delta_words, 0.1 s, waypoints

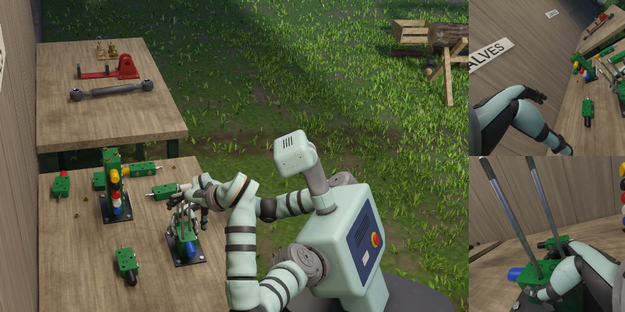R -108 1094 1368, 26 41 -87, -96 0 -29, 51, tips 11 9 105, 18 72 105, 4 72 105. L -84 839 1119, -30 94 15, 83 33 -44, 81, tips 13 10 103, 18 -89 104, 3 -90 105. Base. Camera 1157, 2 51 86, 100 -4 0

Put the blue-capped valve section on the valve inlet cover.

R right 0 tipaway 0 open 2t501498500i500501500m500501500 L right 0 tipaway 0 B500500500
